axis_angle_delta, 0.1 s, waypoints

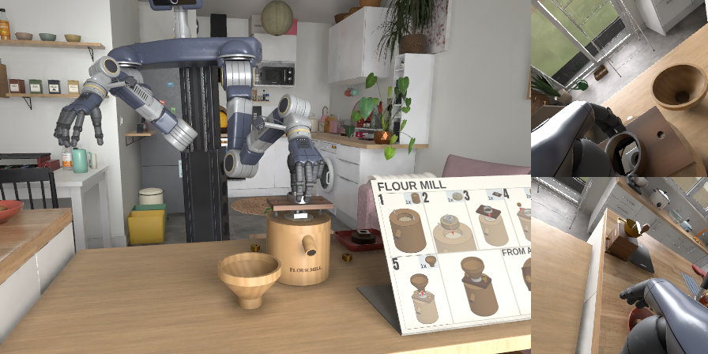R 442 -154 326, 5 0 -100, 100 1 5, 96, tips 15 -12 123, 21 106 124, 4 106 125, -13 107 122, -28 104 102. L 438 421 209, 0 -1 -100, -92 -38 1, 52, tips 16 -13 125, 24 -80 125, 7 -81 125, -10 -43 56, -22 -42 51. Base. Camera 1319 507 401, -97 -19 -17, -19 98 0

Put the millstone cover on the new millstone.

right position: 0.0 0.0 -0.1; rotation: -0.39 0.89 -0.24 0.5
left position: 0.0 0.0 -0.3; rotation: 0.82 -0.19 -0.54 0.8; gripper: 3.8; thumb: 0.2 -3.0 -0.6; index: -0.2 1.6 -0.2; middle: -0.1 1.3 -0.3; ring: 0.0 0.1 0.0; little: 0.0 0.0 0.0
base: 0.0 0.0 0.0
